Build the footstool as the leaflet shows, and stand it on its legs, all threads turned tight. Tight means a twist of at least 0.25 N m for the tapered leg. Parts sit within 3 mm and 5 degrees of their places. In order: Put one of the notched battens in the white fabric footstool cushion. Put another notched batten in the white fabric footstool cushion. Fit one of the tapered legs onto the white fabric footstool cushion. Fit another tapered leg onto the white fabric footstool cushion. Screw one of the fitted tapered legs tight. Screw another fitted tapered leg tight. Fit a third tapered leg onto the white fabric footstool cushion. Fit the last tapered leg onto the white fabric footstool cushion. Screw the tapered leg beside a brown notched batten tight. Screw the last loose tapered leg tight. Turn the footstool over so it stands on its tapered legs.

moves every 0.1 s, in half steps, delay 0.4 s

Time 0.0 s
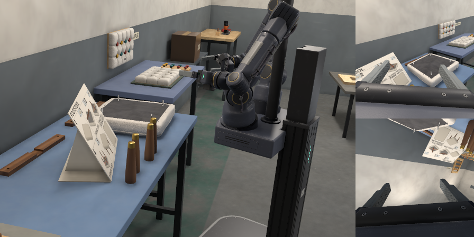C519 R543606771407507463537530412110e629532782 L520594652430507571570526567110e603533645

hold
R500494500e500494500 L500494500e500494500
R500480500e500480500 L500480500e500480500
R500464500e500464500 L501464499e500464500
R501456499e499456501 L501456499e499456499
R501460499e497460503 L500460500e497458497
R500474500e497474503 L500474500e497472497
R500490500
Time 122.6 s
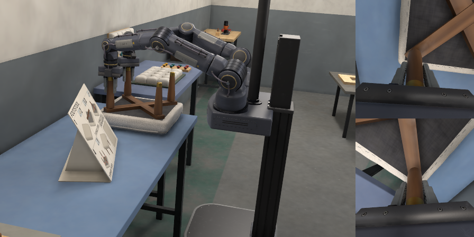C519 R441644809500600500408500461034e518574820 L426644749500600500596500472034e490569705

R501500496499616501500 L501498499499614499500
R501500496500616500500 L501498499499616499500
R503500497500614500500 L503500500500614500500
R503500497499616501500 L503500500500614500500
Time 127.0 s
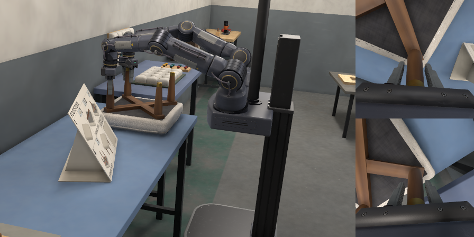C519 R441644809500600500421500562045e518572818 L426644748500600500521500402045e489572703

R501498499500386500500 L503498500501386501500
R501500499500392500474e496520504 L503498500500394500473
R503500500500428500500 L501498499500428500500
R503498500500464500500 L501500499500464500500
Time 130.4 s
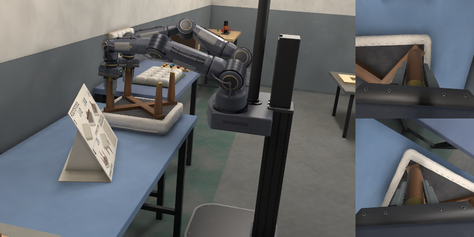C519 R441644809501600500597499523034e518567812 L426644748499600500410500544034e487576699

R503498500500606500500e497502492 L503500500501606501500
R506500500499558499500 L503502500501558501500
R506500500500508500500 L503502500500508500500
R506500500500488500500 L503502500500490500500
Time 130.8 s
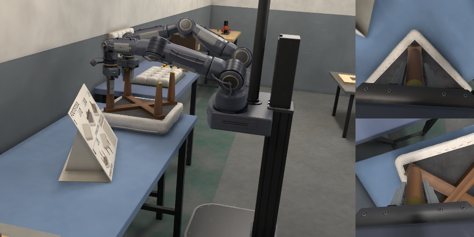C519 R441644808500600500586500450035e517566809 L426644748501600500466501594035e486578698

L503502500500490500500
hold
hold
R504500499500532497500 L504502499500532500500
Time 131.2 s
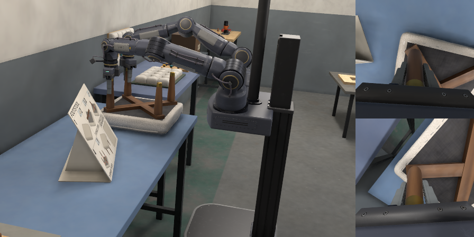C519 R441644809500600500557500418034e517565809 L426644748500600500509500600034e486578698

R504500499499562499500 L504502499500562500500
R504500499500554500500 L504502499500556500500
R506502497500526500500
R506502497
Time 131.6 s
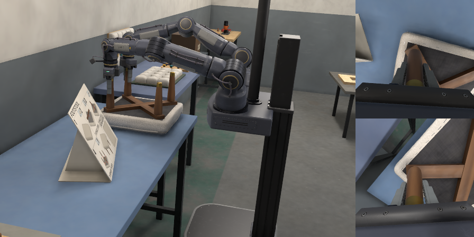C519 R441644809500600500558500419034e517565809 L426644748500600500507500600034e486578698

L503502500
hold
R506502497499502499524 L503502500500502500524
hold
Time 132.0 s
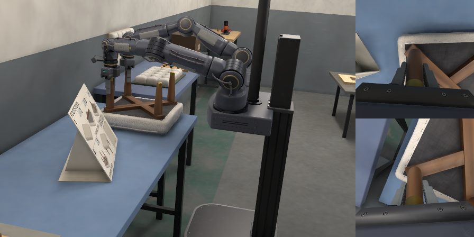C519 R441644809500600500532500405034e517564807 L426644748500600500536500593034e486578697

hold
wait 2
R503498500500502500500
R503498500500500503500 L503498497500498500500
R500498500497488508500 L504498499500488497500
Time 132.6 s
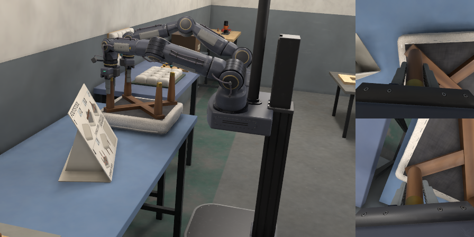C519 R441644808500600500532500405043e517564807 L426644749500600500536500593048e486579698

R497496497493472518500 L504498499499474496500
R494496494483452531500 L506498500497454492500
R494496491474436540500 L506498500499436487500
R496494490466428542500e544516601 L507498501501422484500e499534530
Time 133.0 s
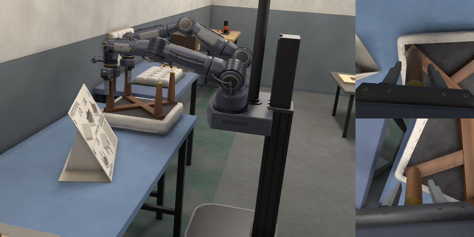C519 R441644808499600499532500405058e518563808 L426645748500600500536500593058e486579698

R497492486462424541500e535550603 L507498501503414483500
R500490486456426535500 L506498503504410482500
R504490484455430528500 L506496503506410483500
R506492489460444520500 L506496506510410484500
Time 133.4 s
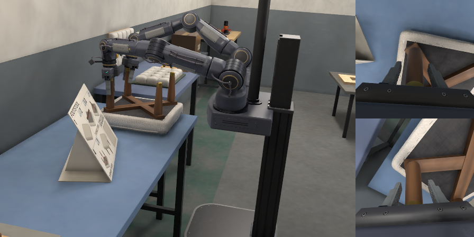C519 R440644807483597486559499419058e524559817 L427644748506600500507500600058e486581702

R507494490472460511500 L504496504513410487500
R507496493486478506500 L501496501514414489500
L501496501514424492500e496486436
L500494503511444494500
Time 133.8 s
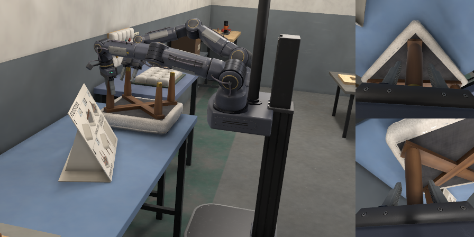C519 R439642805477582447591499459058e529572835 L427644749516598510447500585058e485585703

R503498500500500500461 L501494501508460497461
R500498500 L501498501503480500500
R501500499
L501500501
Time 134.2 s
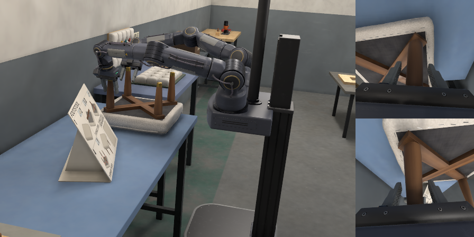C519 R440642804484573433597500477058e526581836 L427644751511595530406500535058e485580687

hold
hold
hold
hold
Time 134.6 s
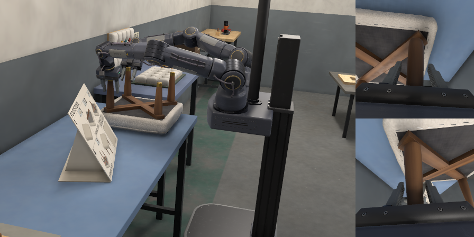C519 R440642804484573433597500477040e526581836 L427643751508594533403500523053e485579685

hold
R490498501 L490500501
R476496504 L476498504
R465492507 L466494508501500501500
R470486507501500504500 L470486507503500506500
R493468501503502511500 L492470500504500513500
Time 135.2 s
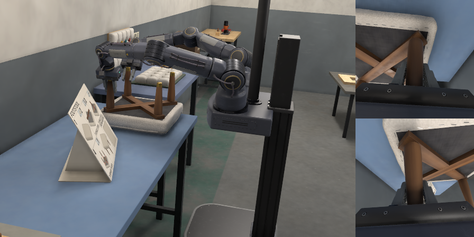C519 R440642804484573433597500477032e526581836 L427644751508594533403500523034e485579685

R514448494504502518500 L513448496506498520500
R535430490504500524500 L533432490507498524500e520432421
R548422489506500525500 L545422486507500527500e530424417
R559422486507500527500 L555422485507500527500e541422420
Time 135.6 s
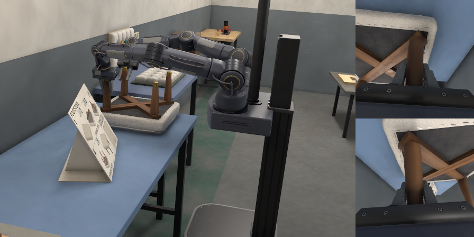C519 R435642805485573433597500478032e521587830 L422643752508594533403500524034e484583692

R567422485507500530500 L562422483508500528500
R574426483507498530500e595434533 L571426480507500530500
R578428482507498530500 L575428479507502530500
R581434482507498530500 L578432479507502530500
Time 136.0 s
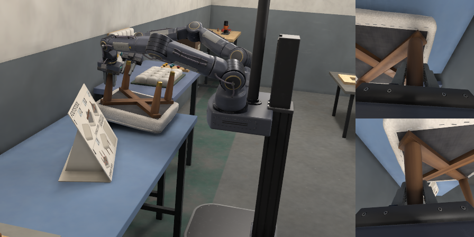C519 R440631804473572436596516477032e533571840 L427633751493593537404484523034e489570676

R582438480508498528500 L579438478507502530500
R579446480507498527500 L578444479506500528500
R575452482507498524500 L574450480506500525500
R564454487506498520500 L564452485504500521500
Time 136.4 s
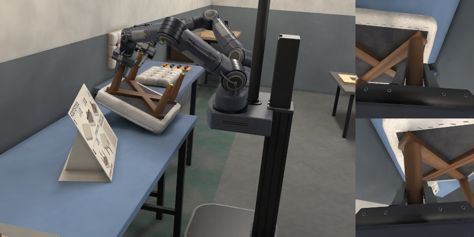C519 R454617800457567440590538478032e554556847 L440619748473587542410462521034e502552662

R548454489503498514500 L550452487501502516500
R531444492503498511500e542482492 L531442489501502513500
R516434493503500508500 L513432493503504511500
R493436496504502513500 L486436494504504513500
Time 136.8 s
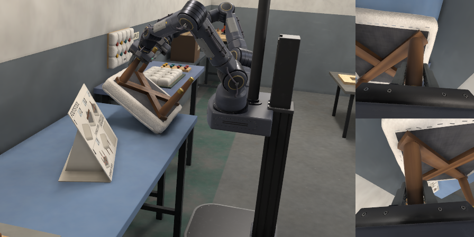C519 R469607796443560444580557480032e575545848 L455609744456577546420443518034e522536656

R473450496504504516500 L462446496504506516500
R451464498504506518500 L436462498506506520500
R436474498506508520500 L419470501506508520500
R425480498507510518500 L405478501507508521500e434546487
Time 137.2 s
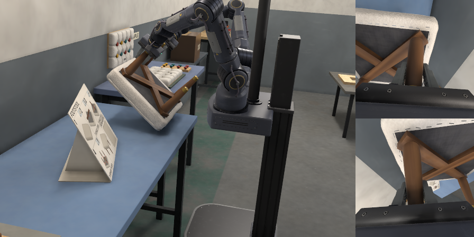C519 R476597795438556445574564482032e585540845 L462599742449572548426436518034e534529654

R422482496507510518500 L402480498507508521500e429554486
R419482493508510520500 L400480498508510523500e431560487
R421484491508510523500 L401480497510510524500e435564489
R424486488511510525500 L405484495513510527500e435574486
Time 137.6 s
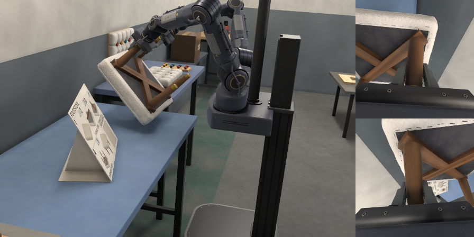C519 R467590794429550449565573480032e581540844 L450592743445565552434427520033e530532653

R428490487511510528500 L408486493514510528500e438584483
R442496481513510530500 L424492488515508530500e448586479
R460504477514510531500 L443498486517508531500e462584473
R490510473515508533500 L476508479517506534500e482570465
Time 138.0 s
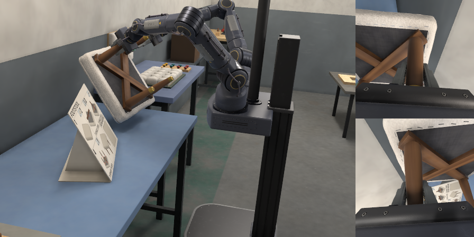C519 R450589793420542457554582479032e569541842 L429590743441555559446418522033e515544649

R514516472517506531500 L503512475518504533500
R533516476515502527500 L527512476515502530500
R540512480513500524500 L537508480513500524500
R530504490508500517500 L528500489508500517500
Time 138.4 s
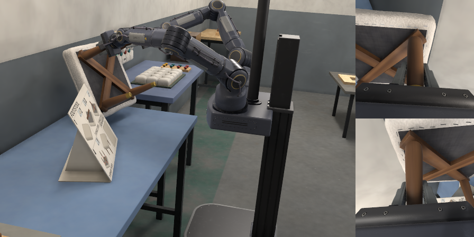C519 R436590788409527467534593484032e556544838 L412591740437536569466408517033e504565642

R514496497
hold
L501488499
hold
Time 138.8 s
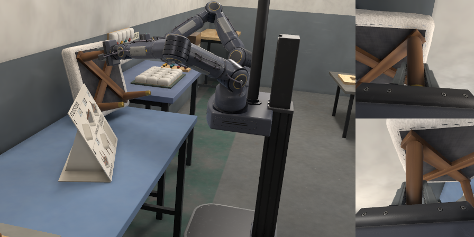C519 R442595784406515471518598490032e554547840 L416595736433520572481402510034e508564638

hold
hold
L503490500506500509500
hold
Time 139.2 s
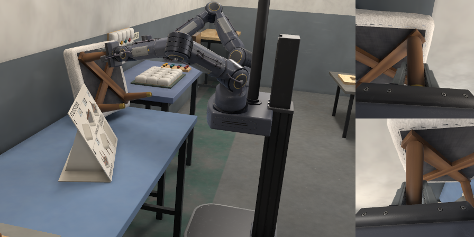C519 R442595783406515471519598491032e554547840 L417596736433520572481402510034e508563638

R501494504 L500490503
R497494514 L494490514
R493502524504502510500 L490496524506502511500
R499514527507502516500 L496508530508502517500
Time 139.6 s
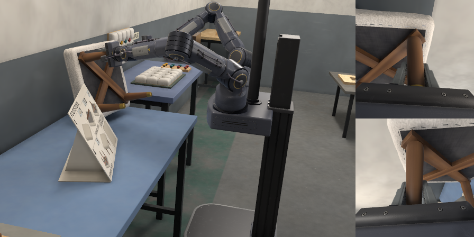C519 R442595783406515471519598491032e554546840 L417596736433520572481402510034e508563638

R513528521508504520500 L510522521510502521500
R534534503511502523500 L534530503511502523500
R554536483513502524500 L555532482514500525500
R569534468517502528500 L572530465515500530500e506538463
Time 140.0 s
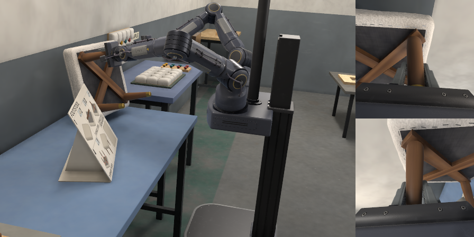C519 R441596786405514471517598491032e554548841 L415596739434520572482402510034e506563641

R575532462517502531500 L579526461515500533500
R581536459518500535500 L582528458518500535500
R578536462518500535500 L581528459518500535500
R578538462518500535500 L579530461520500537500
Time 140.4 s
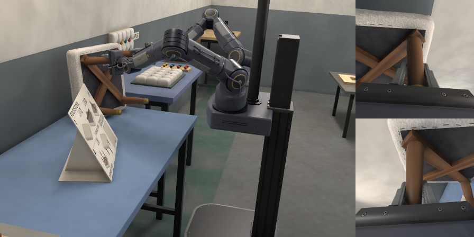C519 R447604787404504472505600496032e552557847 L420604740432507573494400504034e505563643

R571538466515500533500 L574532463518500535500e502596462
R555532473514500525500 L559526472515502530500e504588467
R538524482511500520500 L542516480513502521500e503566480
R520510492 L524504490510500516500e497540494
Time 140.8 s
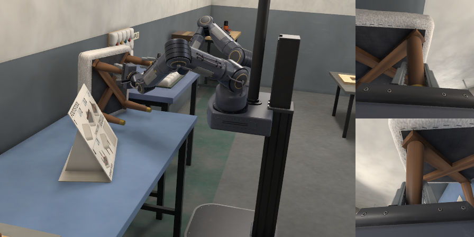C519 R462612779405488472485599507032e545568849 L436611732433488573513401495034e507572634

hold
R503500500
hold
R503502500501500504538 L504496499506502509536
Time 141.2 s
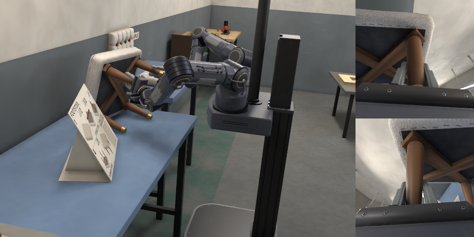C519 R474619773408475471470594514032e539583850 L448618726436471572529405487034e509586627

hold
hold
R503502500
hold
hold
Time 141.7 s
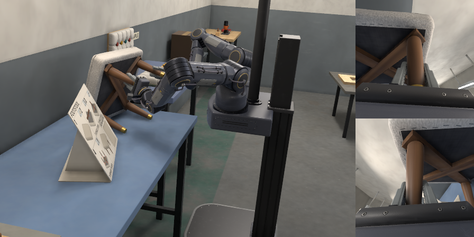C519 R475619773408474470469594514032e539584850 L449618725436470571529405487034e509587627

hold
hold
R507500504500500500540 L503502494500500500540
R524504516 L504506476
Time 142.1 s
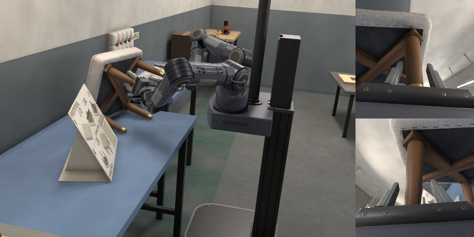C519 R475620773408473470468593515070e538585850 L449618725437468571532406485059e509587627

R541508533503500500500 L507508453499496499500
R554510551508498503500 L509506438493486496500
R551512565517494506500 L509502435487474493500
R528512576535486510500 L510500445484462487500
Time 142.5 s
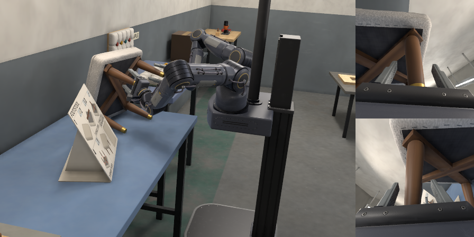C519 R475620773408473470467593515070e540585850 L449618724438467571532407484091e509588626

R497510579551480517500e548418500 L511496458483454483500
R470508578562478523500 L511496466483452480500
R456506569564478524500 L513496470483452480500
R449504562564476527500 L513494473486452477500
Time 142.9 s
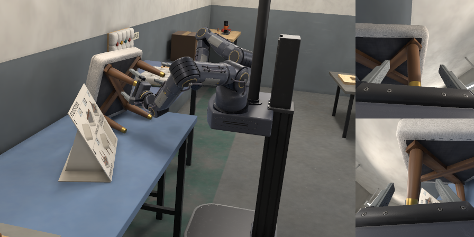C519 R484622783409473467466592520099e548582855 L450620713431472566531405492110e515584622

R446504554562476531500 L514496472487454476500
R443506545561476536500 L514496472490454476500e467450552
R442508538559478537500 L516496470493454476500e463438571
R441508531555478538500 L517494472493454476500e466440573
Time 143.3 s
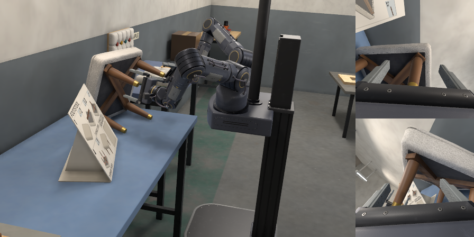C519 R480624798420479444449572547110e555567854 L452619706410488542518402511110e518576623

R438506525554478540500 L518494473496454476500e473444572
R436506521552478541500 L518494473497452475500e481440575
R439504518547480541500 L521492473501450473500e493432581
R452502514535484533500 L521488476504446473500e503432576
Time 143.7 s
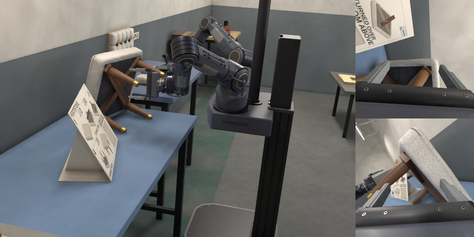C519 R468626808435490425426532559110e549567851 L455619700401507512495402521110e512565633

R470500510523490523500 L521486479507444470500e508448562
R487500504513496513500 L520484483511440469500e511456554
L520482486514438469500e510466544
L520478494517436469500e508472542
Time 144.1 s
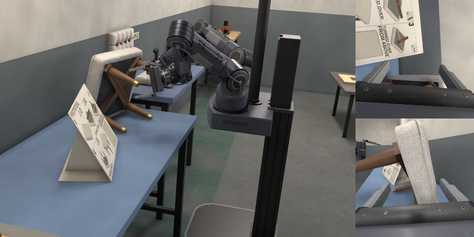C519 R453628813451504413414484548110e538574846 L459618694407527475468407516110e509549651

L518476501521436470500e504482535
L516474507523438475500e500484534
L511472511526438477500e496490533
R501498499 L506468520528436480500e494492534
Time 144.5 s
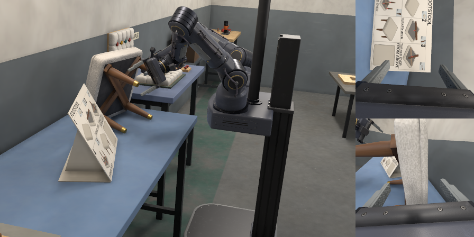C519 R450628814453507412414474544110e537576845 L463614691433548444447416491110e511542661

L503466528531436483500e491500531
L498462535531438486500e490500532
L493458541534438489500e484506530
L487454547534438494500e487506532
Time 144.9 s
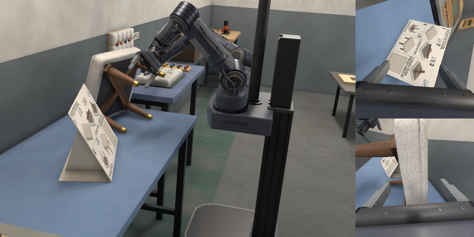C519 R450628814453507412414474544110e537575845 L465609693466565432445428458110e511539666

L480452551535438499500e486508534
L474448559534438503500
L469446565534438506500
L466446568532438510500
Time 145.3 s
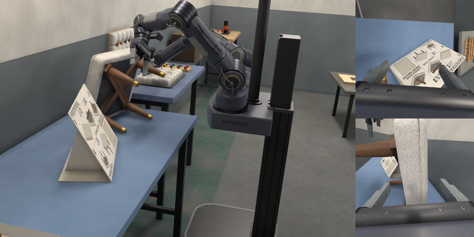C519 R450628814453507412414474544110e537575845 L464602700503582443465447423110e509539672

L460444571534438514500e486512537
L457446573532438518500e487512535
L453452575530436521500e487512532
L449462573527438524500
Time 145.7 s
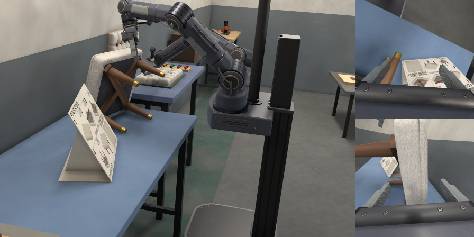C519 R450628814453507412414474544110e537575845 L459591713522593471504469405110e506541679

L445470575524438527500
L440486576520438528500
L439510575517442528500
R501498499 L445542566511454525500
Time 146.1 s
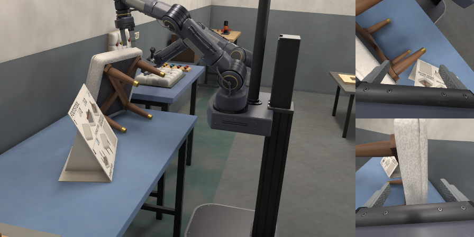C519 R450628814453507412414474544110e537575845 L450581728517599502549493413110e504544686

L455562551508466520500
L470566532503482511500
L483554514500492506500
L494530506500498503500
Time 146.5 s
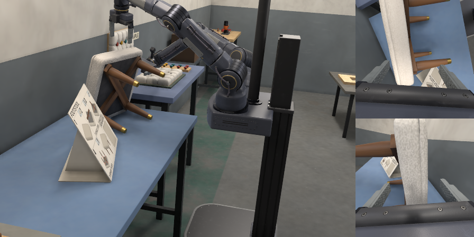C519 R450628814453507412414474544110e537575845 L437578744494598519580516442110e503544691

hold
L503498497
hold
R500498494 L501504499
